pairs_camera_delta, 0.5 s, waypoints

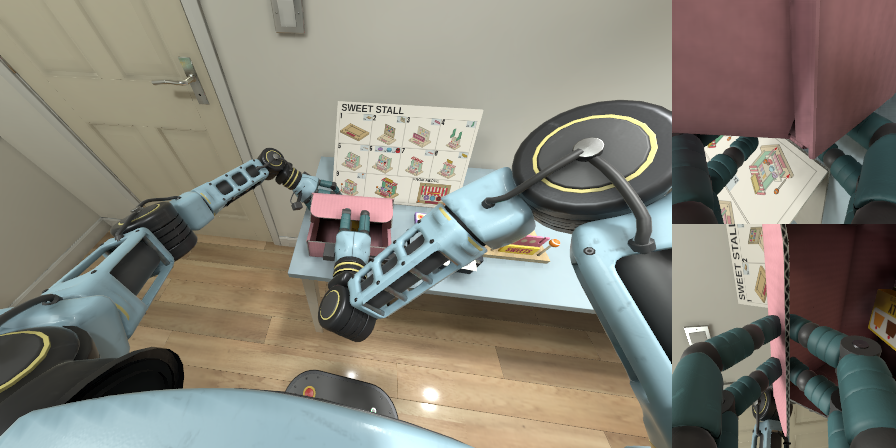R 43 -16 499, 12 -69 72, -2 72 70, 0, tips 19 -8 129, 19 5 130, -19 5 130, -19 -7 130. L -10 -62 704, 76 44 47, -63 38 68, 39, tips 19 28 131, 19 -27 131, -19 -28 131, -19 28 131. Base. Head 12 51. Camera 1309, 0 -63 -78

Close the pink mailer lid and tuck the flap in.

R: position x=+1 y=+2 z=+15 rotation rx=-0.8 ry=+0.4 rz=+0.1 thumb thumb_x=+0 thumb_y=+20 thumb_z=-11 index index_x=+0 index_y=-33 index_z=-25 middle middle_x=+0 middle_y=-32 middle_z=-25 ring ring_x=+0 ring_y=+33 ring_z=-23 | L: position x=+0 y=+1 z=-1 rotation rx=+0.2 ry=+0.3 rz=+0.2 grip=+4 thumb thumb_x=+0 thumb_y=+1 thumb_z=+0 index index_x=+0 index_y=-4 index_z=+1 middle middle_x=+0 middle_y=+0 middle_z=+0 ring ring_x=+0 ring_y=+0 ring_z=+0 | base forward=+0 left=+0 turn_left=+0.0 | head pan=-0.1 tilt=+0.0
